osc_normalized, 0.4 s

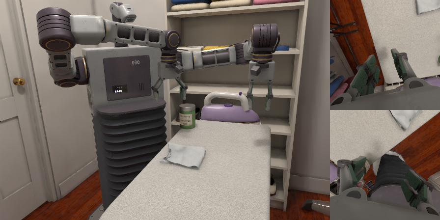R 298 119 1036, -1 -1 -100, -15 -99 1, 99. L 554 352 1039, 0 -1 -100, -66 -75 1, 43. Camera 1228 -286 1283, -89 36 -28, 39 92 -4

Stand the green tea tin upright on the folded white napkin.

[-0.192, 0.487, -0.108, -0.003, 0.004, -0.020, -0.78, 0.020, 0.378, 0.043, 0.002, 0.001, 0.026, 0.10]
